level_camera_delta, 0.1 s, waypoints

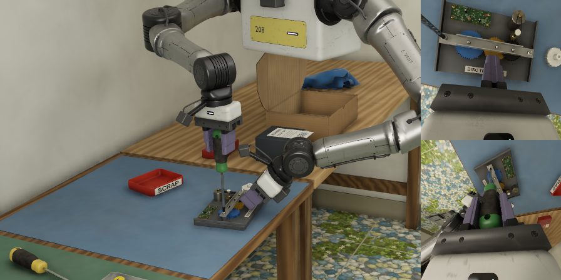R -3 510 1493, 3 100 4, -82 0 58, 33. L 59 673 1552, -67 70 25, 35 0 94, 0. Base. Camera 707, -2 31 95, 100 5 0

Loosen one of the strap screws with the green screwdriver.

R500502500499446500467 L501506500500499500501 B500500500
